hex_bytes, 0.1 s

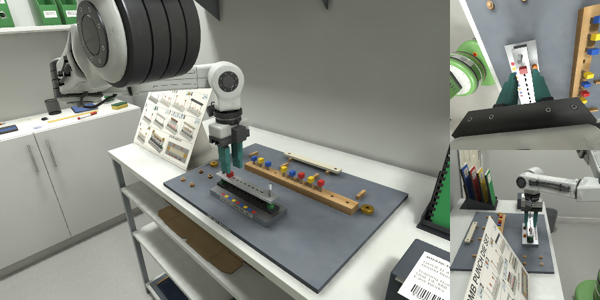R -6 332 662, 0 100 0, 76 0 65, 30. Base. Camera 443, -3 40 92, 100 7 0

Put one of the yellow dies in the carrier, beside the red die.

8298B67E7800800800A3D800800800
